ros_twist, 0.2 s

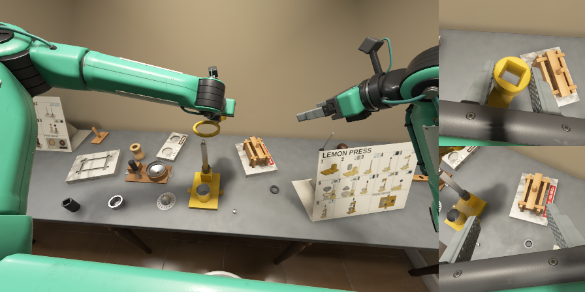R 535 -210 447, 54 46 -70, 65 -76 -1, 80. L 650 47 349, 71 -8 -70, -11 -99 0, 41. Base. Camera 136 6 702, 69 6 -72, 9 -100 0

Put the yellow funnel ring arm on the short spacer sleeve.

right_twist: {linear: {x: 0.000, y: 0.000, z: 0.000}, angular: {x: 0.00, y: 0.00, z: 0.00}}
right_gripper: {position: 0.080}
left_twist: {linear: {x: -0.227, y: 0.035, z: 0.013}, angular: {x: 0.03, y: -0.14, z: 0.69}}
left_gripper: {position: 0.031}
cmd_vel: {linear: {x: 0.000, y: 0.000}, angular: {z: 0.00}}
